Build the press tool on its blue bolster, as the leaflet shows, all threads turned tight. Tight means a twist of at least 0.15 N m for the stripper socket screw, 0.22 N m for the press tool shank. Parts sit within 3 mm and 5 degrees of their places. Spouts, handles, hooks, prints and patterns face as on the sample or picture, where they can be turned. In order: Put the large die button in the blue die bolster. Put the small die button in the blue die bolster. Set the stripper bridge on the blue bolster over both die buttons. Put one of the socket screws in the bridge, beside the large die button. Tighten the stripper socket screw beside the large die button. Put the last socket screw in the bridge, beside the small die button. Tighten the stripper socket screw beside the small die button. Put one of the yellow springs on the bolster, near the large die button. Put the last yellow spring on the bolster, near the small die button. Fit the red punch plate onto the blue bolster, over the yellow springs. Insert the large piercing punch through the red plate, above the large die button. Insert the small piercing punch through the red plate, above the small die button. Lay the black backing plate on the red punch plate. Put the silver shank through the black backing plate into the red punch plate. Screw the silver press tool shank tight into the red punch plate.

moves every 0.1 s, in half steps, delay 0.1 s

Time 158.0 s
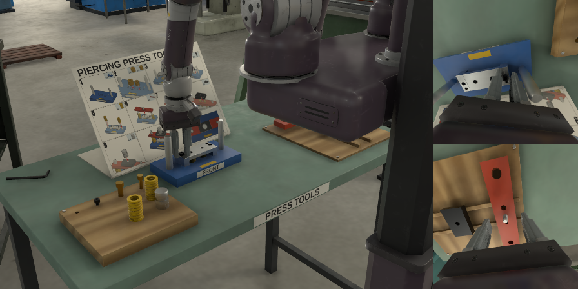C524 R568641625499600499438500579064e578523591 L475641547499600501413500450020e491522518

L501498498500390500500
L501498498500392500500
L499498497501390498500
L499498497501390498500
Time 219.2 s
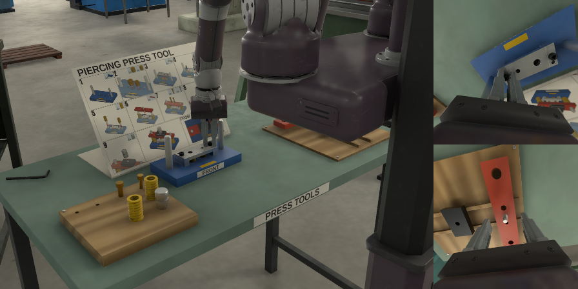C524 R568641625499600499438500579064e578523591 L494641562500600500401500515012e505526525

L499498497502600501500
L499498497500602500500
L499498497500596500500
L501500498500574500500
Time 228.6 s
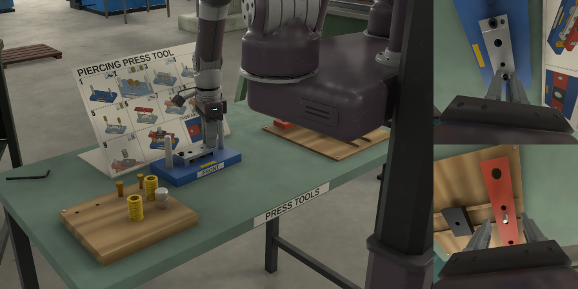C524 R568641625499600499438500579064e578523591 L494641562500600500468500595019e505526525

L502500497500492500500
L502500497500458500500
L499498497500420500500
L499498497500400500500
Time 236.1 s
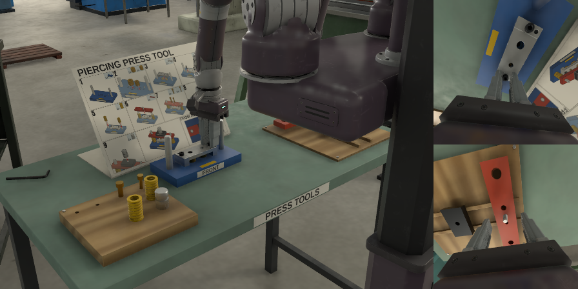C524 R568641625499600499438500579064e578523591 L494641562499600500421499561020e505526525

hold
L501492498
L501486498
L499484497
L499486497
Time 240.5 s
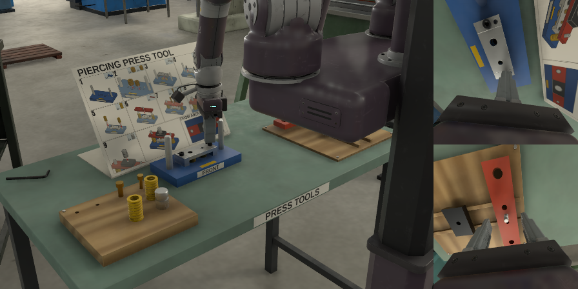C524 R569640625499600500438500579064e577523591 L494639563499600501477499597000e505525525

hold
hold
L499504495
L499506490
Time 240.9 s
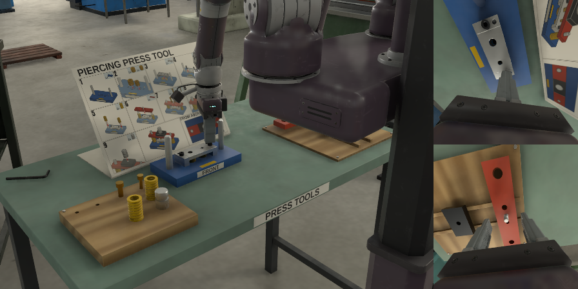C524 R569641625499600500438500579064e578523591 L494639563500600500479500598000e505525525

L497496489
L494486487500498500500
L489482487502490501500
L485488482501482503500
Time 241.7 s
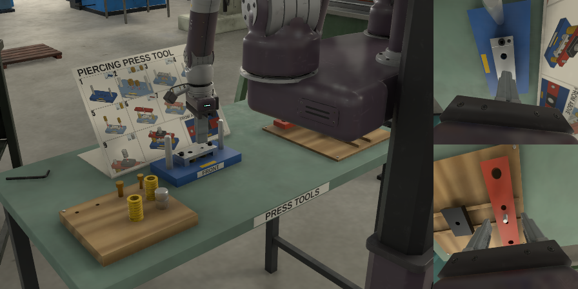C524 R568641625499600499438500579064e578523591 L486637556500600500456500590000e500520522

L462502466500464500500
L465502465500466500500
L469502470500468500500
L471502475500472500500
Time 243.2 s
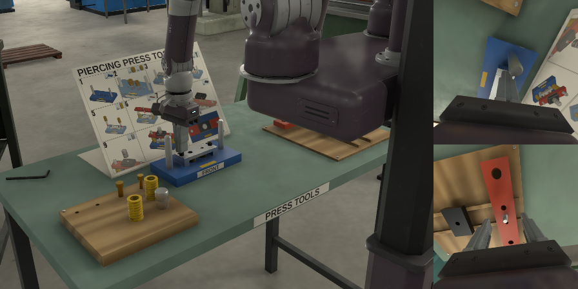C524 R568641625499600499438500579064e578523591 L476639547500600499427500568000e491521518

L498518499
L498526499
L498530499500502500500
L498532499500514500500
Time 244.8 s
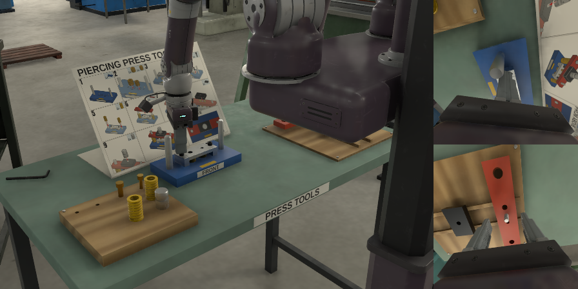C524 R569640625499600500438500579064e578523591 L475639547499600500478499598000e491522518

L501532494500512500500
L501532494500510500500
L501532494498508499500
hold
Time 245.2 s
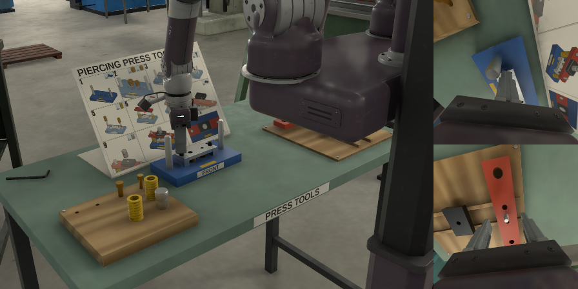C524 R569640625499600500438500579064e578523591 L475639547499600501486499599000e491522518

hold
L501522494
L501508494
L501484494
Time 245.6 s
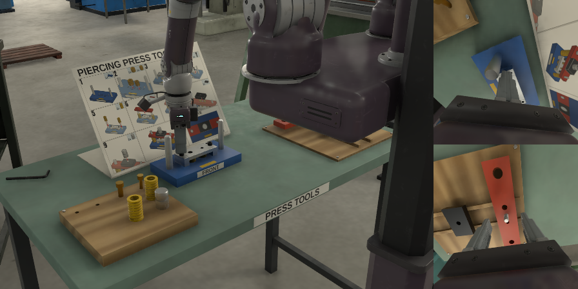C524 R569641625499600500438500579064e578523591 L475639547499600500487500599000e491521518

L501458494
L500436496
L503432495
L502434497
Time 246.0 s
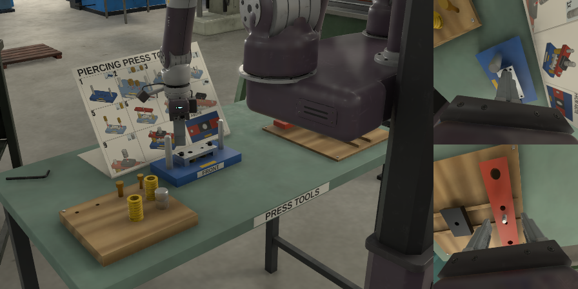C524 R568640625499600499438500579064e578523591 L475630547500600500488500599000e492511516

L500438496500502500500
L501452475500506500500
L502468450500512500540
L499490425498518499540
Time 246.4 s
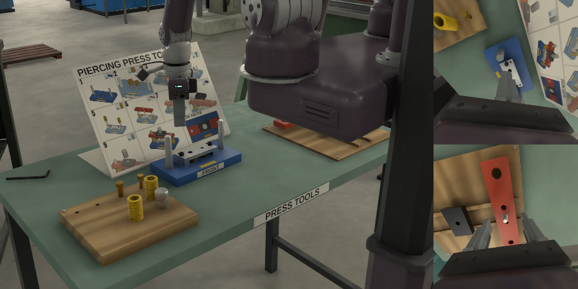C524 R568641625499600499438500579064e578523591 L476619543499600500491500600000e493500511

L493508404498522499530
L484518399501524498500
L476522401501526498500
L466526407500526500500
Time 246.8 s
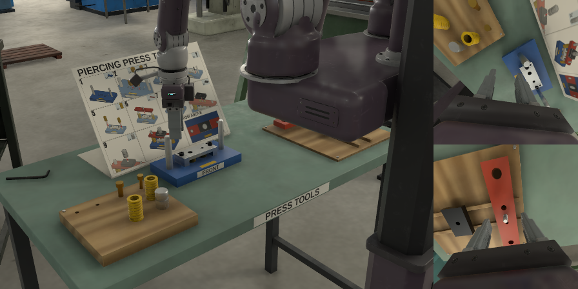C524 R568641625499600499438500579064e578523591 L473620524500600501507499600042e487498502

L457528413500524500500
L453528423500522500500
L456528438500518500500
L468526460499512502500
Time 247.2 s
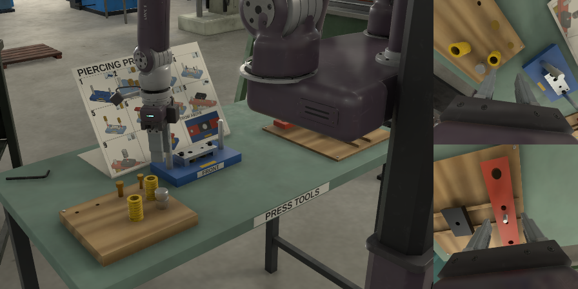C524 R568641625499600499438500579064e578523591 L464626507501600501525499597042e477503493

L483520478499508502500
L494510491
hold
L499500497
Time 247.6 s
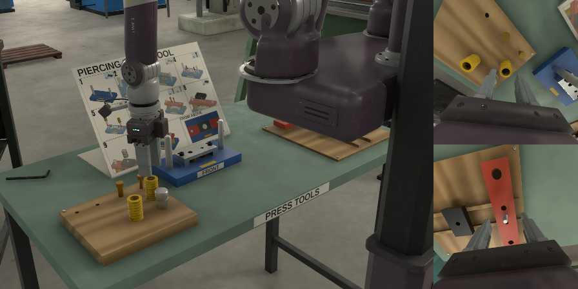C524 R568641625499600500438500579064e578523591 L461630503500600500530499596042e474505492

hold
hold
hold
L500500500
hold
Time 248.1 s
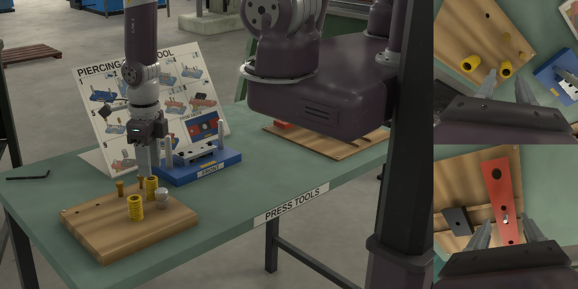C524 R568641625499600500438500579064e578523591 L460630503500600500529500596042e474505492

hold
hold
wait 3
L501508498
L501518498
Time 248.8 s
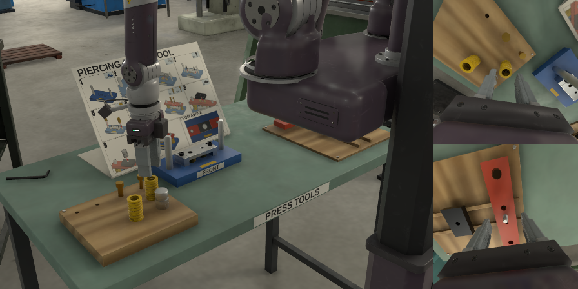C524 R568641625499600500438500579064e578523591 L460631503500600500529500596042e474506492

L501530498
L501536498
L502530497
L502520497
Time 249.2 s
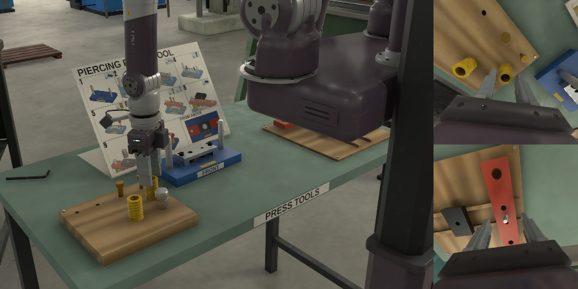C524 R568641625499600500438500579064e578523591 L461638503500600500529500596042e472512494

L501510498
hold
hold
L499498497500500500460
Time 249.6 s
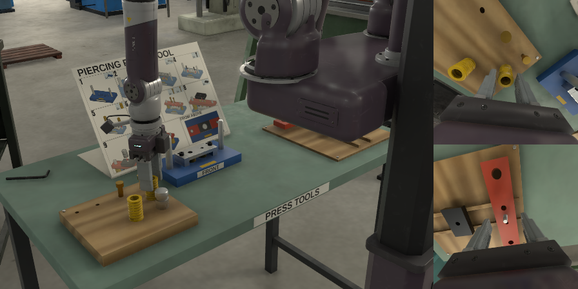C524 R568641625499600500438500579064e578523591 L461639503500600500529500596042e472514494

L499498497500500500460
L501498498500500500471
hold
hold
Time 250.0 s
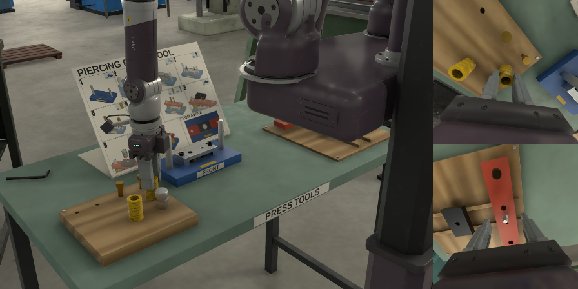C524 R568641625499600500438500579064e578523591 L461639503500600500529500596030e472514494

hold
hold
L499488497
L500474500
L501454505
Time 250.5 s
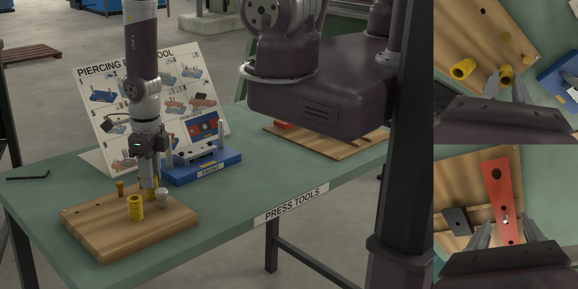C524 R568641625499600500438500579064e578523591 L460637503500600500529500596030e473511494

L504438516
L510432541
L513434567500498500500
L514440581
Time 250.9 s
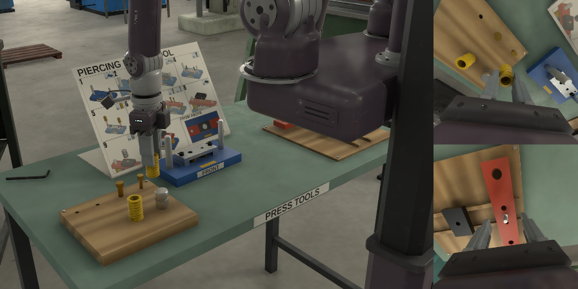C524 R568641625499600500438500579064e578523591 L462623512500600500529500596030e479500496

L514444588
L516450589
L516456589
L515470579501498498500
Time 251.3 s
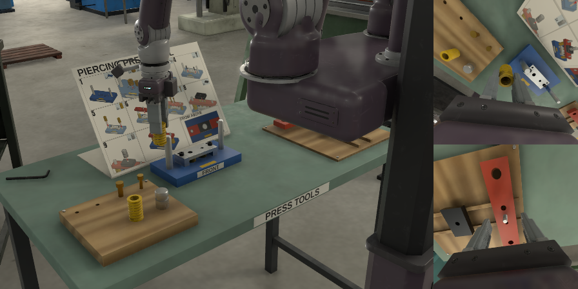C524 R568641625499600500438500579064e578523591 L465612531500600500528500596030e487495503

L513486567
L509506538
L502516515
L501512503
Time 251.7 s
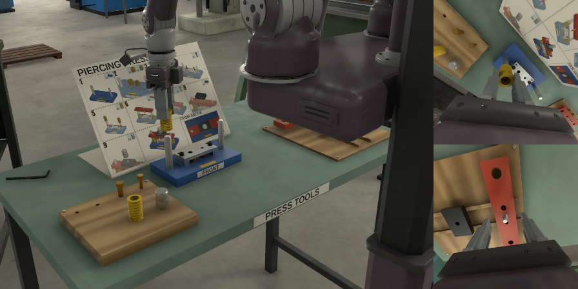C524 R568641625499600499438500579064e578523591 L467613541500600500527500596030e489498508

hold
L500498496
hold
hold
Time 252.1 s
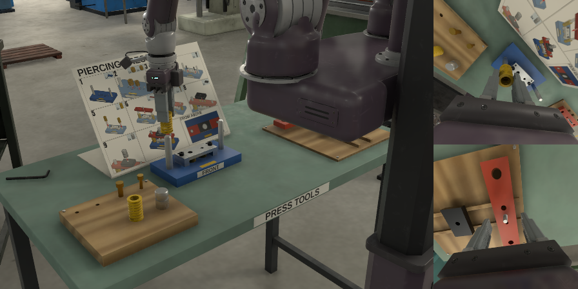C524 R568641625499600499438500579064e578523591 L467613541500600500528500596030e489498508

hold
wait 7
L500506496
L501512494
L501516494
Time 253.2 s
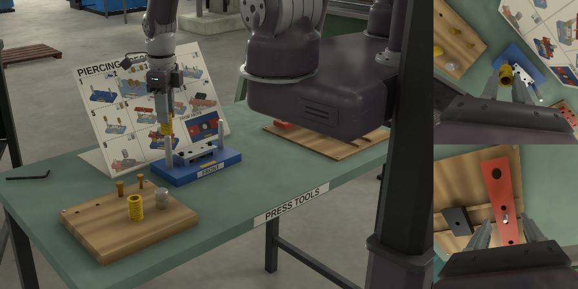C524 R568641625499600499438500579064e578523591 L468615540500600500528500596030e489500508

L502518497
L502526497
L499534497
L499548497
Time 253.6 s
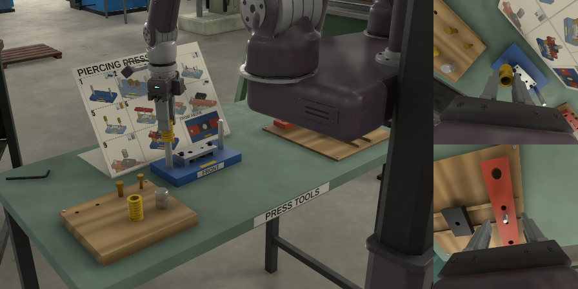C524 R568641625499600500438500579064e578523591 L468621540501600500528500596030e488504510

L499560497
L499566497
L499562497
L501548498
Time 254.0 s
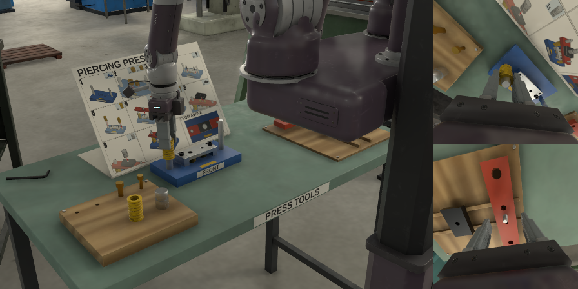C524 R568641625499600500438500579064e578523591 L468635540501600500528500596030e486516513

L501532498
L499514497
L499504497
hold
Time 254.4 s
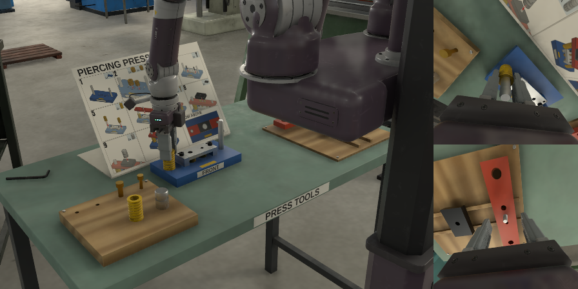C524 R568641625499600500438500579064e578523591 L468639540500600500528499596030e485520513

hold
L500500496500500500510
hold
hold
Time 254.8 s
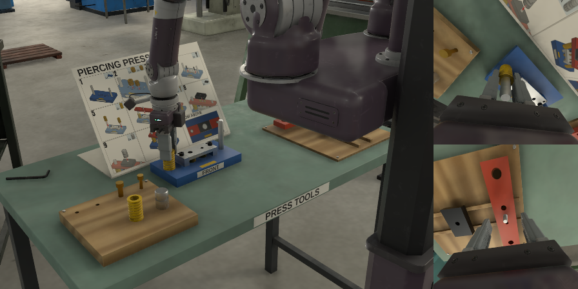C524 R568641625499600499438500579064e578523591 L468639540500600500527499596040e485520513

hold
L501496498
L501486498
L501474498
L499456497
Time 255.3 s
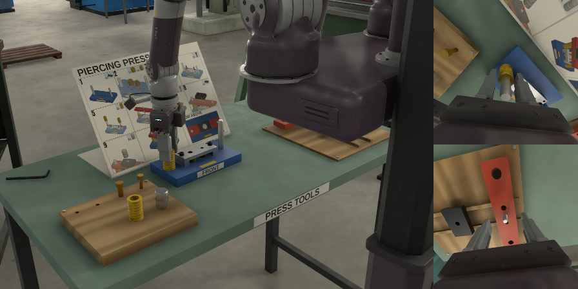C524 R568641625499600499438500579064e578523591 L468638540500600500528500596040e486518513

L499440497
L499432497
L500434496
L497442482500498500500
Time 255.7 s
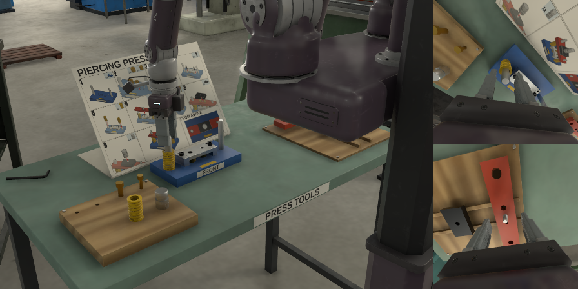C524 R568641625499600499438500579064e578523591 L468625540500600501528499596040e487506510

L491454462500496500503
L485476432498492499500
L481496409498488499500
L477510395500486500500
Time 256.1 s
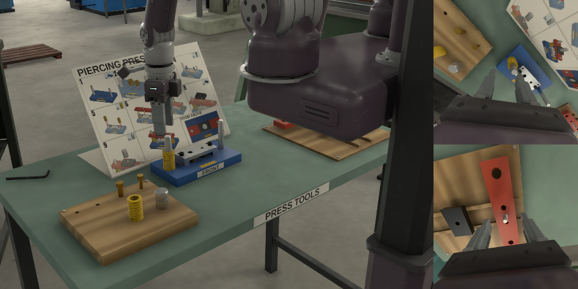C524 R568641625499600499438500579064e578523591 L465618530500600500523500597043e485498502

L477518395500486500500
L478520393500486500500
L478520393498488499500
L478522393497488501500
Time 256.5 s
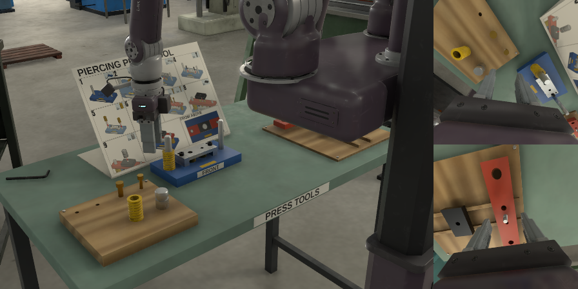C524 R568641625499600499438500579064e578523591 L460621508500600501513499599043e477499491

L477522395499486502500
L479524403499488502500
L484526418499490502500
L488524443499492502500
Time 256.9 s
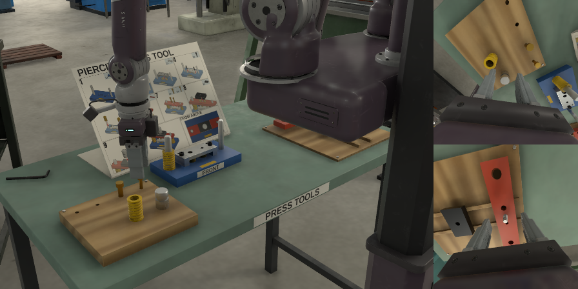C524 R568641625499600499438500579064e578523591 L456626487500600501505499600043e469502479

L494518468
L499510486
L500504496
L501500498500500500500
